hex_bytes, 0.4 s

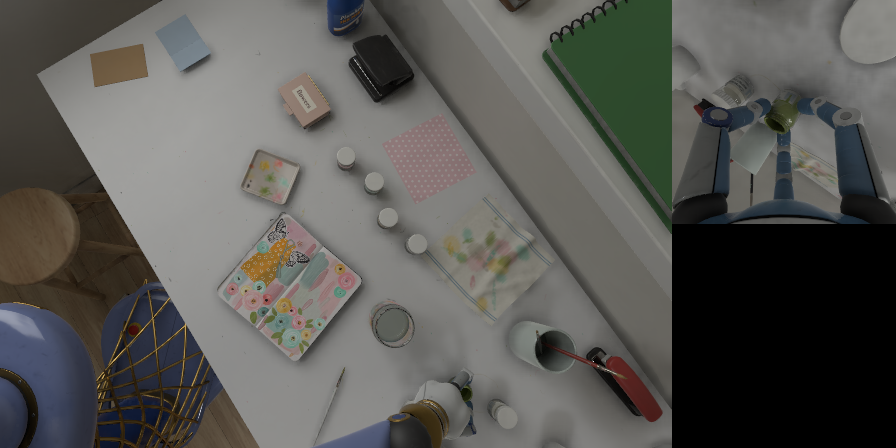R 232 723 -232, 57 82 1, -41 28 87, 36, tips 0 -26 147, 23 13 147, -22 13 147. Camera 759, 0 99 12, 100 0 0

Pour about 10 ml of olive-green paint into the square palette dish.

800805803800800800DE98008137D27AF7D17C48487D87C2
